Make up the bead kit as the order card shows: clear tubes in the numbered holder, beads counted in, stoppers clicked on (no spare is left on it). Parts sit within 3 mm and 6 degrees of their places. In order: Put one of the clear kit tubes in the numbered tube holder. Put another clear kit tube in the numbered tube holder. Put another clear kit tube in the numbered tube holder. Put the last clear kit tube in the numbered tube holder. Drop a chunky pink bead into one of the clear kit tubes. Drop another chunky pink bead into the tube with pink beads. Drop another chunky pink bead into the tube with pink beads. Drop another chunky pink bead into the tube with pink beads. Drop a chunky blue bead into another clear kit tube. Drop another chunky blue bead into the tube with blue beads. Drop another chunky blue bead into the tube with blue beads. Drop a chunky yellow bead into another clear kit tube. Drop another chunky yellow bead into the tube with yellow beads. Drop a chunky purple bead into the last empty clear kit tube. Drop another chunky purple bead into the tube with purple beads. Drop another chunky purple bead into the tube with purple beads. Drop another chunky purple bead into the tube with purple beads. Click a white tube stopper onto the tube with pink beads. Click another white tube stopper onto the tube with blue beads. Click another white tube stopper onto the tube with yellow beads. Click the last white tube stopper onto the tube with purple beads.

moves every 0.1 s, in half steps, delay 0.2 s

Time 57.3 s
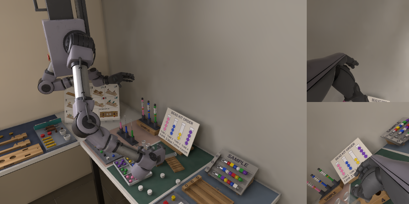C524 R497673493480526594598504520028t515525624i522568626m505568625r489540565l473538559e430602433 L451614598575522438435537434096t515512623i526395624m505394625r484394621l460398603e326611577

R514488507482516510500
R510496506487510507500
R508496507489510505500
R506494507489510505500
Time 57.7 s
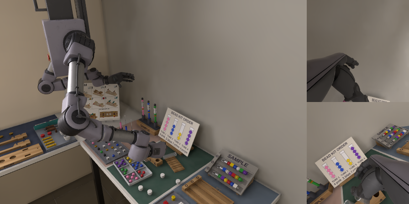C524 R500671495489543590598518503028t515525624i522568626m505568625r489540566l473538559e425594424 L451614598576522438435537434096t515512623i526395624m505394625r484394621l460398603e326611577

R507492505489510506500
R510492506485512507500
R512492508481514508500
R512492510480516511500
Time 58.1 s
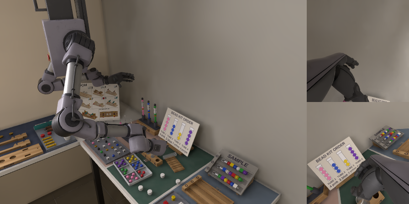C524 R502669496494551586597522494028t515525624i522568626m505568625r489540566l473538559e418597427 L451614598576522438435537433096t515512623i526395624m505394625r484394621l460398603e326611577

R516492509478518511500
R521492510470522515500
R523492513463528518500
R525496513461530519500
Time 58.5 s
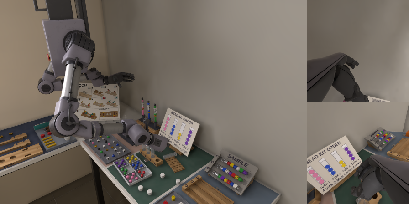C524 R505668498498563578594527480028t515525624i522568626m505568625r489540566l473538559e411603434 L451614598576522438435537433096t515512623i526395624m505394625r484394621l460398603e326611577

R527502512461530519500
R529510510462530521500
R529518512460530521500
R527522512460528521500
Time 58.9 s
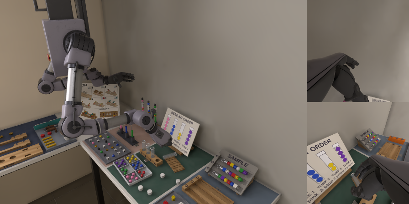C524 R510667499503581558583530453028t515525624i522568626m505568625r489540566l473538559e411615452 L451614598576522438435537433096t515512623i526395624m505394625r484394621l460398603e326611577

R527524512460528523500
R527524512460528523500
R529526512460530523500
R530526514460528521500
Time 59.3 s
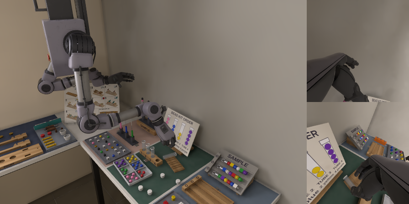C524 R516672500500595532565524428028t515525624i522568626m505568625r489540566l473538559e421624479 L451614598576522438435537433096t515512623i526395624m505394625r484394621l460398603e326611577

R529528512460528521500
R523542509467522517500
R515558505478514513500
R507558503489508506500
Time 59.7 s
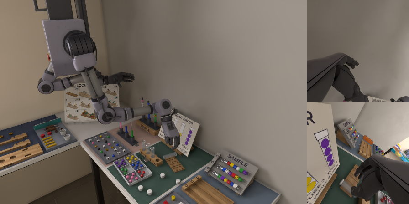C524 R522678502489599504545509411028t515525624i522568626m505568625r489540566l473538559e437622499 L451614598576522438435537433096t515512623i526395624m505394625r484394621l460398603e326611577

R502540502
R500520500
hold
R500500500
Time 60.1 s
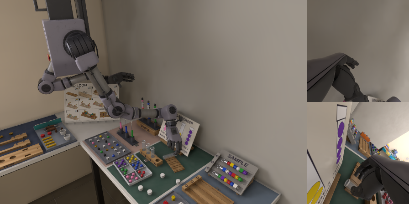C524 R524688502483598495538502408028t515525624i522568626m505568625r489540566l473538559e446619505 L451614598576522438435537433096t515512623i526395624m505394625r484394621l460398603e326611577

hold
hold
hold
R500502500t500503500i500497500m500497500
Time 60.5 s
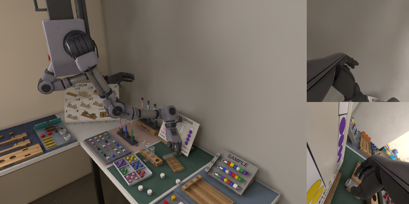C524 R524689502483598495538502408028t515525624i522568626m505568625r489540566l473538559e446619505 L451614598576522438435537433096t515512623i526395624m505394625r484394621l460398603e326611577

R500506500500498500500t501505499i500497499m500498499
R498510502500496500500t500501500i500498500m500499500
R499512504t500502500i500498500m500499500
R497512503500498500500t500506499i500496499m500497499r500500499l500500499
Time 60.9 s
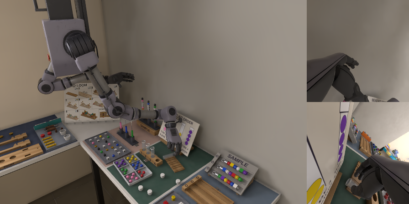C524 R524690502483598495539502408023t515528624i522566625m505566625r489540566l473538559e446619505 L451614598576522438435537433096t515512623i526395624m505394625r484394621l460398603e326611577

R498510502500496500500t500499500i500501500m500499500r500500501l500500501
R498512502t500499500i500501500l500500501
R500512500t500496501r500500501
R500510500
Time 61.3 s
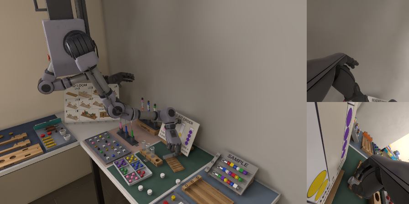C524 R523692503483598495541502409019t515530624i522564625m505565625r489540566l473538559e446619505 L451614598576522438435537433096t515512623i526395624m505394625r484394621l460398603e326611577

Rl500500499
R500502500
Rt500501500
hold
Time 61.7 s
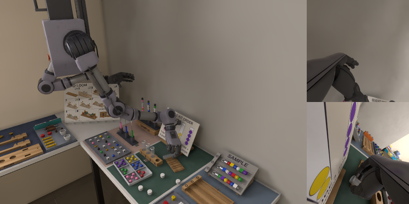C524 R523694503483598495541502409023t515527625i522565625m505565625r489540566l473538560e447619505 L451614598576522438435537433096t515512623i526395624m505394625r484394621l460398603e326611577

Rt500503500i500499500m500499500
Rt500506500i500496500m500495500
hold
Rt500501500i500498500m500495500
Rt500505498m500499499r500500499
Rt501511497i500496499m500497498r500500497l500500498
Rt502517495i500494498m500495497
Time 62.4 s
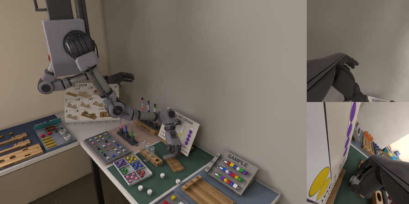C524 R523694503483598495541502409018t515530625i522563626m505563626r489540566l473538559e447619505 L451614598576522438435537433096t515512623i526395624m505394625r484394621l460398603e326611577

Rm500493497r500500497l500500497
R500496500i499492497r500500497
R500474500l500500498
R500452500r500500497l500500498
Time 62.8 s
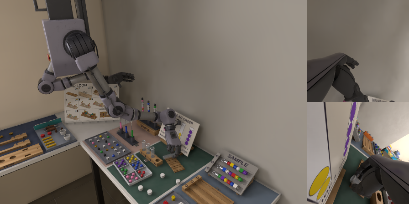C524 R523694503483598495541502409016t515532624i522564625m505563625r489540563l473538557e447619505 L451614598576522438435537433096t515512623i526395624m505394625r484394621l460398603e326611577

R495436495509492496500
R486434491521484491500r500501497l500501498
R478444484530476489500
R478460482536470486500m500493497r500501497l500501498
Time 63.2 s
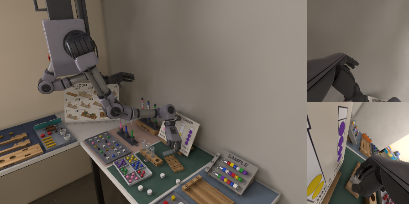C524 R523685503485599497543504410016t515532624i522563625m505563625r489540560l473538555e442621503 L452614598576522438435537434096t515512623i526395624m505394625r484394621l460398603e326611577

R478464482537468484500
R478468482537470484500
R480468482539468483500r500501499l500501498
R480470482539468483500
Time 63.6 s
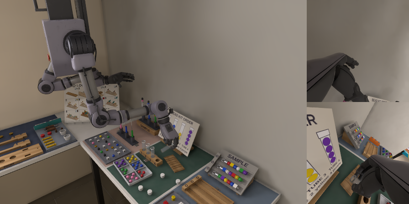C524 R519675500493598519562519424016t515532624i522563625m505563625r488542557l473539553e427624487 L451614598575522438435537434096t515512623i526395624m505394625r484394621l460398603e325611577

R480474482540468485500
R480480484540470485500
R480488484540470485500
R478498484540468485500
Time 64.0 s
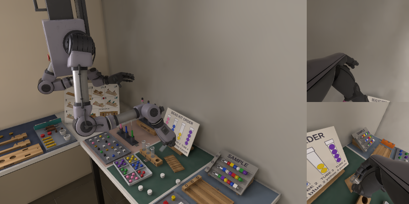C524 R514669498496589545580530448016t515532624i522563625m505563625r488543556l472540551e418619460 L451614598575522438435537434096t515512623i526395624m505394625r484394621l460398603e325611577

R480506484540468485500
R482510482540470485500
R486510483534476486500
R493508485524482489500
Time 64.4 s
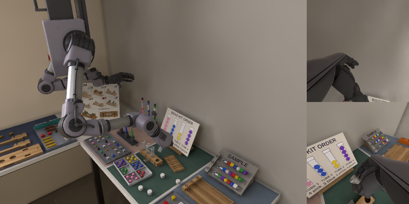C524 R509667496491574567592531477016t515532624i522563625m505563625r488543556l472540551e417605436 L451614598575522438435537434096t515512623i526395624m505394625r484394621l460398603e325611577

R491508488523482491500
R491508488521484491500
R491508488519484492500
R492506492519484494500
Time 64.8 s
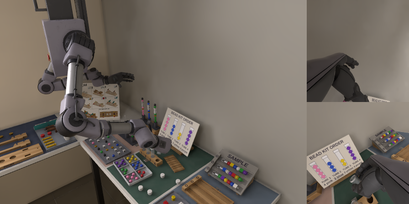C524 R506668494485559579597526499016t515532624i522563625m505563625r488543556l472540551e423596426 L451614598576522438435537434096t515512623i526395624m505394625r484394621l460398603e326611577

R492504493519484494500
R494512493521484491500
R492524493521482491500
R493530497519486492500
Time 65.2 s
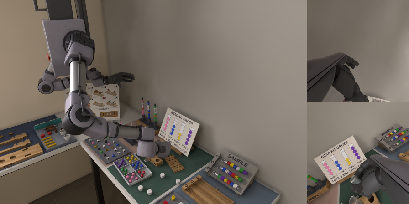C524 R504669492479548585597519513016t515532624i522563625m505563625r488543556l472540551e430592424 L451614598576522438435537433096t515512623i526395624m505394625r484394621l460398603e326611577

R496530499
R498524500
R500512500500498500500
hold
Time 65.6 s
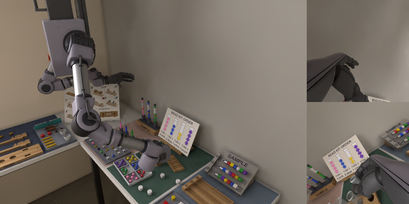C524 R502675491473539588596511524016t515532624i522563625m505563625r488543556l472540551e434600431 L451614598576522438435537433096t515512623i526395624m505394625r484394621l460398603e326611577

hold
hold
R498502498
R498506498
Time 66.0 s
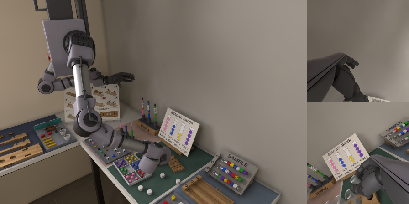C524 R502676491473539588596511525016t515532624i522563625m505563625r488543556l472540551e434601433 L451614598576522438435537433096t515512623i526395624m505394625r484394621l460398603e326611577

R496510499
R497510505
R500506508
R502504508
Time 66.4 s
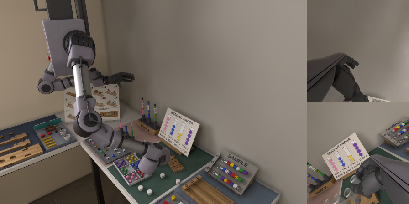C524 R502678491473539588596511525016t515532624i522563625m505563625r488543556l472540551e434602433 L451614598576522438435537433096t515512623i526395624m505394625r484394621l460398603e326611577

R500506500506500499500
R498508492512500497500
R498508490515500495500
R498508490515500495500
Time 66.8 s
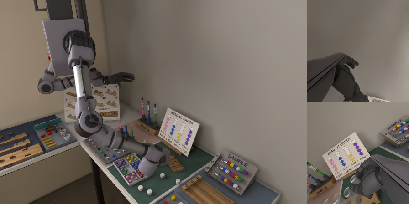C524 R502679492473537589596510525016t515532624i522563625m505562625r488543556l472540551e434603435 L451614598576522438435537433096t515512623i526395624m505394625r484394621l460398603e326611577

R498508490514500497500
R498510490512500497500
R498510492511500495500
R498512492511500495500
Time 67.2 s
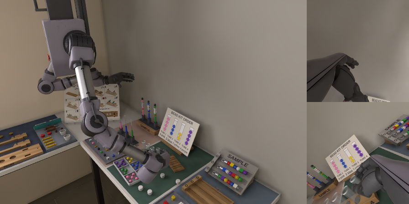C524 R501680490474528592596505526016t515532624i522563625m505563625r488543556l472540551e438606440 L451614598576522438435537433096t515512623i526395624m505394625r484394621l460398603e326611577

R498512490512500497500
R498510492512500497500
R497504497508500498500
R498502500
